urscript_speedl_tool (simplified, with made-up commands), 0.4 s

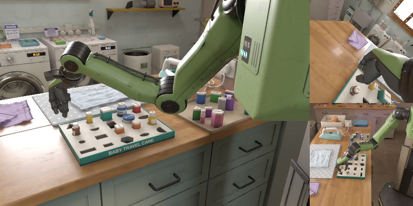R -292 366 784, 0 100 1, -69 -1 72, 24, tips 15 28 125, 24 67 126, 6 67 125, -10 40 66. Base. Camera 467, 1 39 92, 100 -2 0

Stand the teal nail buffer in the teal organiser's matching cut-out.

speedl(in_tool([-0.003, 0.002, -0.002, 0.00, 0.00, 0.00]), a=5)
rq_move(192)
set_thumb([0.000, 0.000, 0.000])
set_index([0.000, 0.000, 0.000])
set_middle([0.000, 0.000, 0.000])
set_ring([0.000, 0.000, 0.000])
set_base([-0.128, 0.011, -0.429])
